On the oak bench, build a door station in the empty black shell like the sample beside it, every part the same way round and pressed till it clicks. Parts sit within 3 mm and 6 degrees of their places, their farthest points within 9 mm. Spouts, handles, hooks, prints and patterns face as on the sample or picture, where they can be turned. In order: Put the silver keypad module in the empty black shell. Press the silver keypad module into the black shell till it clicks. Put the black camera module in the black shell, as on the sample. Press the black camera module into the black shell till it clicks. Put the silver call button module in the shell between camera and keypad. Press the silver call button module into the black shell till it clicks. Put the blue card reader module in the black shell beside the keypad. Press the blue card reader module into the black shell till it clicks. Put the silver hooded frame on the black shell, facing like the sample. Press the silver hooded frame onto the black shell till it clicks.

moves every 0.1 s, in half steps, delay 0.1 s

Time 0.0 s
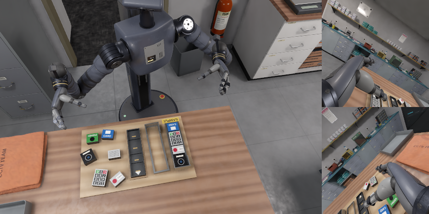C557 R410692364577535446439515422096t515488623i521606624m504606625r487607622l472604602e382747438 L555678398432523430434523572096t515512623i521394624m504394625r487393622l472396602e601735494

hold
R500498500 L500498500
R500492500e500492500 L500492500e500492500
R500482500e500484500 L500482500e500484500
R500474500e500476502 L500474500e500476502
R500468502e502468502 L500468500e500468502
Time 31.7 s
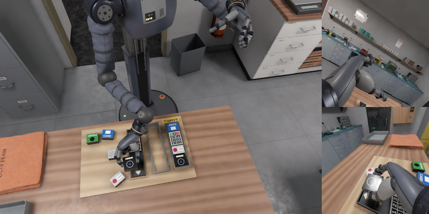C557 R471732327513575435402499480052t515514624i523580625m507581625r490543556l478542551e437703423 L556614398432523430434523572096t515512623i521394624m504394625r487393622l472396602e601670494

R528518496e519492477
R508518501e501496492
hold
R498502500t502522497
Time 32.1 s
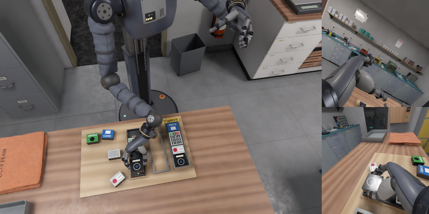C557 R475735326511576436402500482052t515514624i523580625m507581625r490543556l478542551e440702420 L555614398432523430434523572096t515512623i521394624m504394625r487393622l472396602e601670494

hold
hold
hold
hold
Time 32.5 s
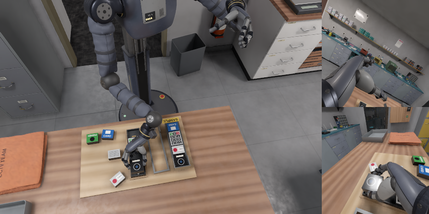C557 R475735326512576436402500482052t515514625i523580625m507580625r490543556l478542551e439702420 L555614398432523430434523572096t515512623i521394624m504394625r487393622l472396602e601670494

hold
R500506500500502500500
R502514498500504502500
R502514498
R502512500
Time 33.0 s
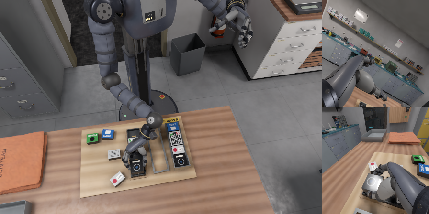C557 R475737326510576436401499483052t515514625i523580625m507580625r490543556l478542551e441702420 L555614398432523430434523572096t515512623i521394624m504394625r487393622l472396602e601670494

R500510502
R500508502
R498506500
R500508500
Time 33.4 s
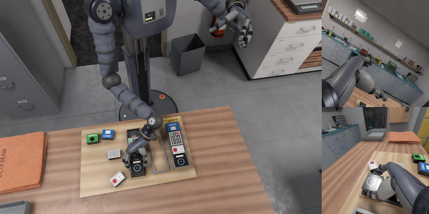C557 R475739326510576436401499484052t516514625i524580625m507580625r490543556l478542551e441702420 L555614398432523430434523572096t515512623i521394624m504394625r487393622l472396602e601670494

R500512500500500500500t500522496
R500514500
R500514500
R500512498
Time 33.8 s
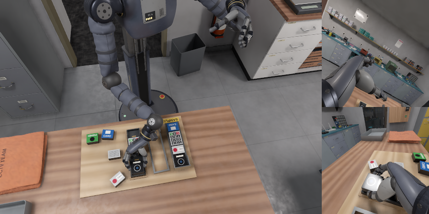C557 R475740326510575435401499483052t516514624i524581625m507581625r490543556l478542551e441702420 L555614398432522430434523572096t515512623i521394624m504394625r487393622l472396602e601670494

R500510498
Rt499523496
hold
hold
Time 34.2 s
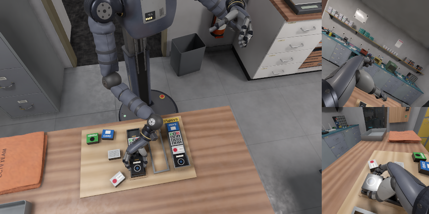C557 R475740326510575435401499483052t516514624i524580625m507580625r490543556l478542551e441702420 L555614398432522430434523572096t515512623i521394624m504394625r487393622l472396602e601670495

hold
Rt500518497i500491499m499491498
R498506498t500506500i500497500m500497500
R498504498t500499500i500501500m500501500
R500502500t500498500i499502500m500502500
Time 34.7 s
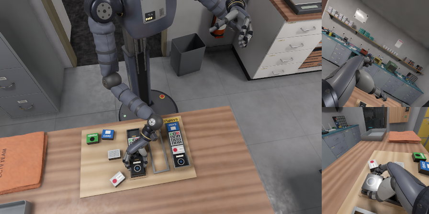C557 R475740326510576435401499483053t516512625i524581625m508580625r490543556l478542551e441702420 L555614398432522430434523572096t515512623i521394624m504394625r487393622l472396602e601670494

R500498500t500497500i500504500m500504500
R500494498502500500500t500497500i500505500m500504500
R501484496512500502500t499495500m499505500r500500503l501498503
R503472494525500503500t499497500m499503500r500499504l500499503
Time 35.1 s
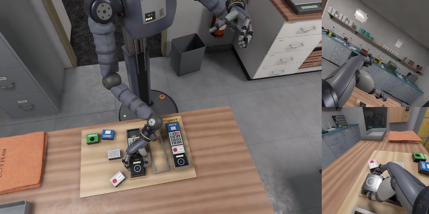C557 R475740326510577437401499484061t516509625i524585626m508585625r490543556l478542551e442701419 L555614398432523430434523572096t515512623i521394624m504394625r487393622l472396602e601670494

R505470493533500504500r500498507l501498505
R503476492531498504500r500499504l500499503
R503488495521498503500r500501504
Rr500500502l500500502
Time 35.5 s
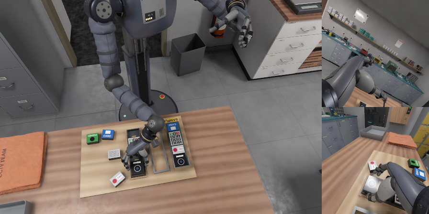C557 R476735325508589454402500483065t515507625i524587625m507587625r490541562l478540556e446698413 L556614398432523430434523572096t515512623i521394624m504394625r487393622l472396602e601670494

Rr500500502
hold
Rr500499501l500500502
Rr500499501
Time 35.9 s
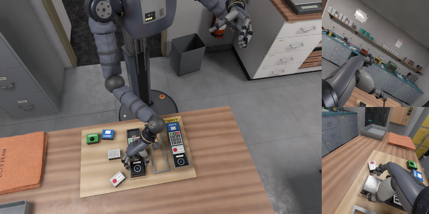C557 R476735325508589456402500483065t515507625i524587625m507587625r490541565l478540559e447698413 L555614398432523430434523572096t515512623i521394624m504394625r487393622l472396602e601670494

Rt500503500i500496500m500496501r500499501l501499502
R500500498510500501500t500511500i500488500m500488501
R500500498521500503500t500511500i500488500m500488500r500500501
R501498496527500504500t500511500i500488500m500487500
R501500496529500504500t500510500i500495500m500494500
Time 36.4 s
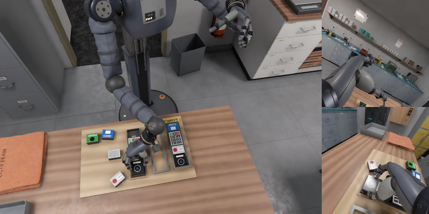C557 R476735325506593465402500483045t515516625i524575626m507576626r490540566l479539560e449696409 L555614398432523430434523572096t515512623i521394624m504394625r487393622l472396602e601670494

R501500494529500504500t500504500i500495500m500495500
R499502496529500506500t500503500
R499500496527500506500t500502499m500497499l500500499
R499500496523500505500t500508498i499495499m500495498r500500498l500501498
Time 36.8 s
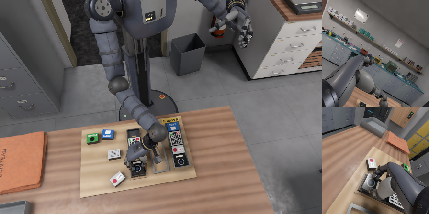C557 R476736325502599486402500483032t515522625i524570626m507570626r490540566l479539560e455690402 L555614398432523430434523572096t515512623i521394624m504394625r487393622l472396602e601670494

R501502496519500504500t500502500i500498500m500498500r500500499l500500499
R500504498516500502500t500505499i500497499m500498499r500500499l500500499
R500506498t500498501i500502500m500502501r500500501l500500501
R500512500
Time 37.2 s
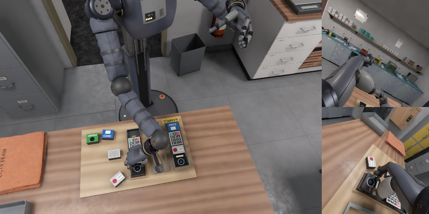C557 R476736325500600498402500483025t515527624i524567625m507567625r490540565l479539559e458687399 L555614398432523430434523572096t515512623i521394624m504394625r487393622l472396602e601670494

R500518500500500500500t500497501
R500526502i500502501m500503501
R500534502t500496501i500503501
R500540502m500504502
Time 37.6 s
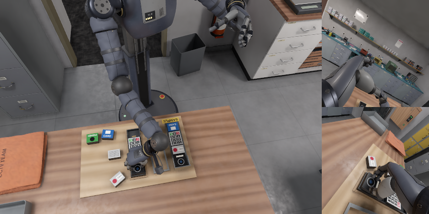C557 R476737325500600498401500483024t515527624i523567625m506567624r490540566l478539560e459686398 L555614399432522430434524572096t515512623i521394624m504394625r487393622l472396602e601670495

R498546502t500495501
R498546502i501503501
Rt501493501i501504501m500503502
hold
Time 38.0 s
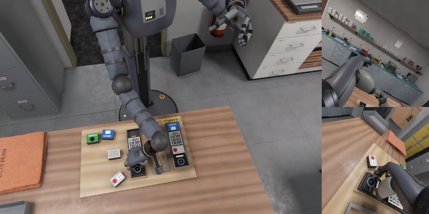C557 R476738325501600497401500483025t514528624i523567625m506568624r490540566l478539560e459686398 L555613400432522430434524572096t515512623i521394624m504394625r487393622l472396602e601670495

Rt501493501i502504501
Rt502492502
Ri502505501m500504502
R500546502i502506502m500505503
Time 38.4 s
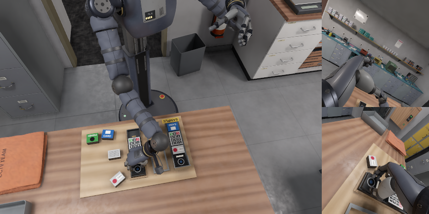C557 R476738325500600497401500483026t514527623i524568625m506568624r490540566l478539560e459686398 L555613400432522430434524572096t515512623i521394624m504394625r487393622l472396602e601670495

Rt502491502
R498540502t502488502i501508502m500507503
R500512502t503487502m501508502e490504501
R500484502t503486502i501509501m501509502
R496480501t501496501m500507502
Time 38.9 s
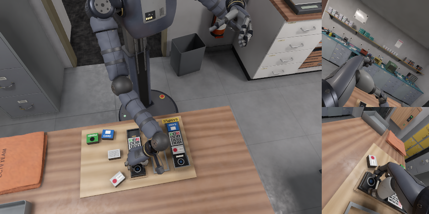C557 R477738325500600499402500483039t516518625i525572626m506572626r490540566l478539560e458686398 L556614398432522430434523572096t515512623i521394624m504394625r487393622l472396602e601670495

Rt499505499i499499499m500499500
Rt498508499i499496499m500496499
R501496504i499495499m500495498
hold
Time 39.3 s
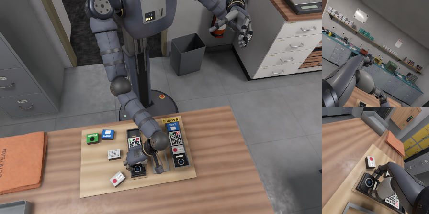C557 R476735325500600499402500483036t515522625i524572625m507572626r490540566l478539560e457686398 L555614398432522430434524572096t515512623i521394624m504394625r487393622l472396602e601670494

hold
hold
hold
R500488502t500491500i500509500m500509500
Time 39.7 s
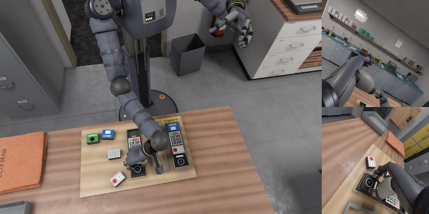C557 R476736325500600500401500483034t515522625i524571625m507571625r490540566l478539560e457686398 L555614398432523430434523572096t515512623i521394624m504394625r487393622l472396602e601670494

R498478500498498500500t500483500i500517500m500517500
R489474493492492499500t500483500i500517500m500517500
R479478491485486496500
R470486490479482495500
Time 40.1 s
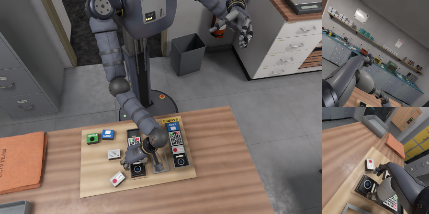C557 R475731324501600495402500479066t515507625i524587625m507587625r490540566l478539560e455687398 L556614398432523430434523572096t515512623i521394624m504394625r487393622l472396602e601670494

R466496488475478493500
R466502486475476491500
R466502486474476489500
R464502485474476489500
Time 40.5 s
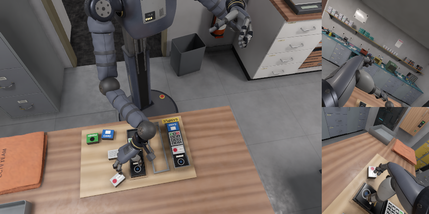C557 R467730320510597476408500461070t515504625i524589625m507589625r490540566l478539560e438695407 L555614398432523430434523572096t515512623i521394624m504394625r487393622l472396602e601670494

R464502485474476487500
R464502485476476487500
R464502487476476485500e422504533
R464502485476476485500
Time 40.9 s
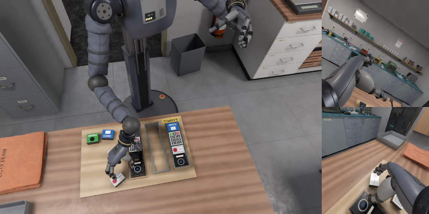C557 R460730316525589463417500445070t515504625i524589625m507589625r490540566l478539560e422697414 L555614398432523430434523572096t515512623i521394624m504394625r487393622l472396602e601670494

R464504485478476485500
R466512486482478484500
R472520488484482486500
R485526494491490491500
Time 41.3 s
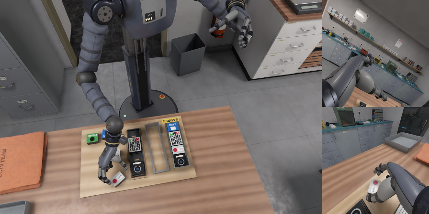C557 R454732313541580456427500432070t515504625i524589625m507589625r490540566l478539560e410696420 L555614398432523430434523572096t515512623i521394624m504394625r487393622l472396602e601670494

R494524499
R500516500
R500506500500500500500
hold
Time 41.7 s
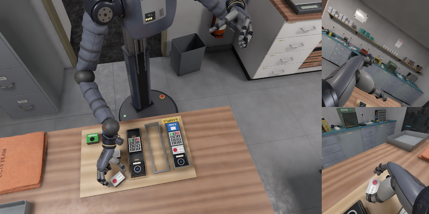C557 R453736313543579455428500431070t515504625i524589625m507589625r490540566l478539560e409696421 L556614398432523430434523572096t515512623i521394624m504394625r487393622l472396602e601670494

hold
hold
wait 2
R500508500
R500518500
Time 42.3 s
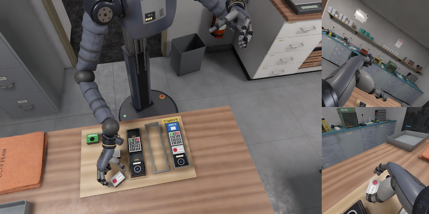C557 R453736313543579455428500431070t515504625i524589625m507589625r490540566l478539560e409696421 L555614398432523430434523572096t515512623i521394624m504394625r487393622l472396602e601670494

R500526500
R500530500
R502526500
R500520500
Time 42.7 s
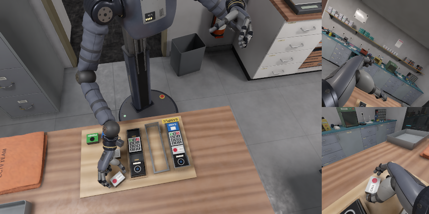C557 R453741313542579455428500431070t515504625i524589625m507589625r490540566l478539560e412698422 L555614398432523430434523572096t515512623i521394624m504394625r487393622l472396602e601670494

R500510500
hold
R500500500
hold
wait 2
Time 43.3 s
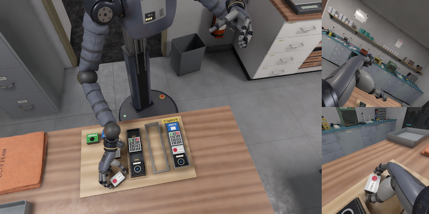C557 R453743313542579455428500431070t515504625i524589625m507589625r490540566l478539560e412698422 L555614398432523430434523572096t515512623i521394624m504394625r487393622l472396602e601670494

Rt500507500i500491500m500492500
Rt500511500i500488500m500488500
hold
Rt500503500
Rt501505500
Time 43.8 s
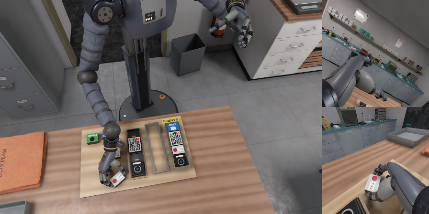C557 R453743313542579455428500431054t515510625i524579625m507580625r490540566l478539560e412698422 L555614398432523430434523572096t515512623i521394624m504394625r487393622l472396602e601670494

Rt501520497i499491499m499492498r500500498l501500498
Rt502533493i498485498m499486496r500500497
Rt503536491i498483497m499484495l501500497
R500494500t503534492i498481497m500482495r500500497e492494497
R500484500t502530494i499482497m500484496r500500497l501500497
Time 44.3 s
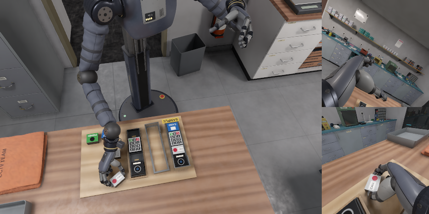C557 R453743313542579455428500431051t515513624i523579625m506579625r490540563l479539557e412698422 L555614398432523430434523572096t515512623i521394624m504394625r487393622l472396602e601670494

R500470500t501526495i499484498m500486497
R500454502t501523496i499487498m500488497r500500497l500500498
R508448511500504500500t501519497i499489499m500490498l500500498
R520458528500516500500t501516498i499491499m500491498r500501497l500500498
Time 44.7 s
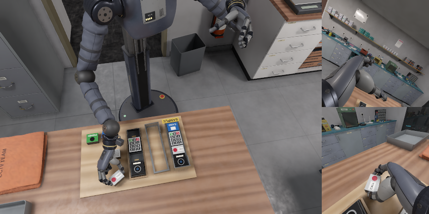C557 R453734313542579455427500432052t515512625i524579625m507579625r490540560l479539554e410697422 L555614398432523430434523572096t515512623i521394624m504394625r487393622l472396602e601670494

R532476544500526500500t501514498m499492498l500501498
R542490553498532500500m499492499r500501498e556530529
R546498556500534500500t501517498m499491498r500501498l500501499
R546500556500534500500t502521497i499489498m500490498l500501499
